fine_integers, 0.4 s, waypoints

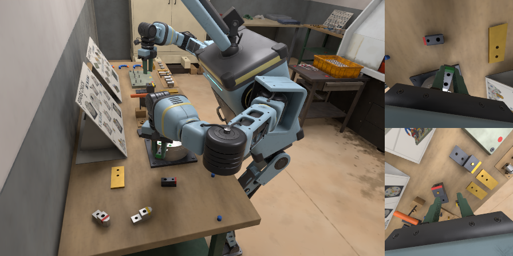R 379 -433 183, 0 -1 -100, -67 -74 0, 39. L 427 174 85, -1 0 -100, 86 -50 -1, 20. Base. Camera 563 895 661, -28 -80 -53, -95 29 8
37876,-43285,18307,29288,-11210,89,3880,42747,17384,8503,-27162,-15644,114,1994,0,0,0

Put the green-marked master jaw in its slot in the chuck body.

37890,-43344,18402,29370,-11212,33,3880,42383,16867,8303,-27005,-16706,873,1569,50,26,0
